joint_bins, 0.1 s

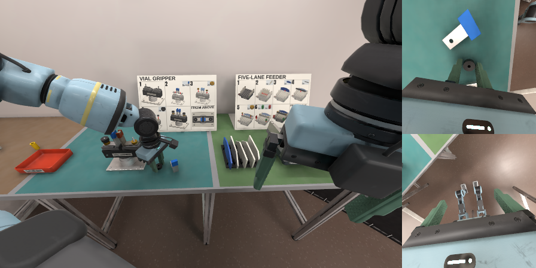R joints 132 21 -63 114 -66 113 -79, 359 -67 1085, 0 0 -100, 0 -100 0, 110. L joints -19 135 27 111 108 -53 131, 477 325 837, 0 1 -100, -100 5 0, 31. Torso joints 356. Base. Camera 212 32 1270, 74 30 -61, 37 -93 0

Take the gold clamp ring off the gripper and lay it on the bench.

128 128 128 128 128 128 128 255 132 127 129 128 131 124 126 73 128 128 128 128
